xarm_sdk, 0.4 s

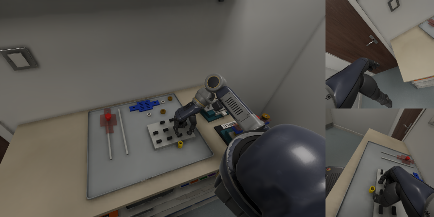R 364 -337 93, -23 12 -97, 51 86 -1, 19, tips 15 23 124, 15 71 126, 6 44 74, -10 40 66, -21 39 59. L 368 451 346, 0 0 -100, -100 0 0, 96, tips 15 12 123, 21 -106 124, 4 -106 125, -13 -107 122, -28 -104 102. Base. Head -34 44. Camera 100 -46 606, 59 -41 -70, -57 -83 0
right.set_servo_cartesian([364.2, -336.7, 92.8, -179.3, -14.9, 149.3])
right.set_gripper_position(172)
right.move_thumb(14.7, 23.0, 124.4)
right.move_index(15.4, 71.3, 126.0)
right.move_middle(6.1, 43.6, 74.1)
right.move_ring(-9.9, 39.9, 65.9)
right.move_little(-21.2, 38.8, 59.4)
left.set_servo_cartesian([367.6, 451.1, 346.2, 179.9, 0.0, -90.0])
left.set_gripper_position(850)
left.move_thumb(15.1, 12.0, 123.1)
left.move_index(21.1, -105.7, 124.2)
left.move_middle(4.0, -106.2, 125.3)
left.move_ring(-12.5, -106.9, 121.5)
left.move_little(-28.1, -104.4, 102.2)
base.move(0.0, 0.0, 0.0)
head.move(-34.4, 44.0)

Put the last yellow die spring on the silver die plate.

right.set_servo_cartesian([362.1, -320.3, 64.2, -180.1, -16.1, 154.5])
right.set_gripper_position(175)
right.move_thumb(14.8, 22.8, 124.4)
right.move_index(15.2, 71.0, 125.9)
right.move_middle(5.7, 43.8, 74.4)
right.move_little(-21.4, 39.5, 58.9)
left.set_servo_cartesian([367.9, 451.2, 346.2, 179.9, -0.1, -90.0])
base.move(-0.1, -0.1, 0.0)
